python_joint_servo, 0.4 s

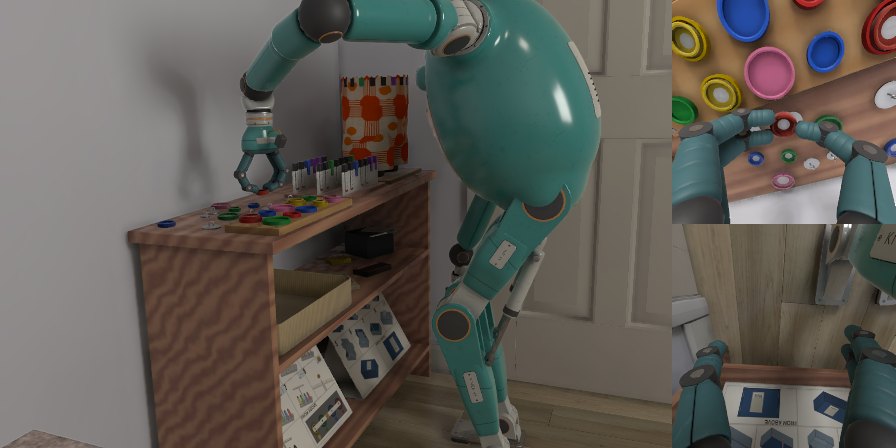R joints 12 6 -17 35 4 -24 -74, 107 -232 265, 0 1 -100, -3 100 1, 126, tips 0 -75 146, 12 74 147, -12 74 147. L joints 81 84 -77 107 -94 68 104, 460 349 773, 1 0 -100, 49 87 1, 20, tips 0 20 129, 12 -17 130, -12 -18 131. Torso joints 417. Base. Camera -175 1651 995, 33 -92 -20, -94 -33 -3
right.servo_j([0.207, 0.099, -0.303, 0.613, 0.072, -0.411, -1.291])
right.gripper.move(0.126)
right.move_thumb(0.000, -0.075, 0.146)
right.move_index(0.012, 0.074, 0.147)
right.move_middle(-0.012, 0.074, 0.147)
left.servo_j([1.416, 1.473, -1.344, 1.876, -1.645, 1.181, 1.823])
left.gripper.move(0.020)
left.move_thumb(0.000, 0.020, 0.129)
left.move_index(0.012, -0.017, 0.130)
left.move_middle(-0.012, -0.018, 0.131)
torso.move(0.417)
base.move(0.000, 0.000, 0.000)

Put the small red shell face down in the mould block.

right.servo_j([0.208, 0.099, -0.303, 0.612, 0.072, -0.412, -1.291])
left.servo_j([1.278, 1.735, -1.354, 2.047, -1.637, 1.037, 1.730])
left.gripper.move(0.006)
left.move_thumb(0.000, 0.017, 0.128)
left.move_index(0.012, -0.014, 0.129)
left.move_middle(-0.012, -0.014, 0.129)
